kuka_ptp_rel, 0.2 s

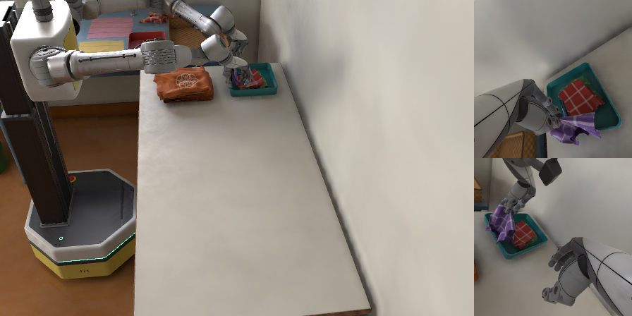R joints 99 40 -106 94 64 -39 69, 748 -20 166, 0 0 -100, 91 41 0, 44, tips 14 21 134, 25 81 136, 7 81 135, -12 81 131. L joints 75 41 -71 83 54 -90 73, 772 214 150, -21 15 -97, -92 -36 14, 0, tips 17 -42 135, 27 -54 136, 5 -53 136, -11 -51 132. Torso joints 674. Base. Camera 519 -1684 1288, 11 73 -68, 99 -13 2

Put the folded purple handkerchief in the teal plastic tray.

R: GRIP(43.8)
L: PTP_REL {A1 -0.28, A2 -1.34, A3 -0.10, A4 -3.08, A5 -0.40, A6 1.47, A7 -0.14}
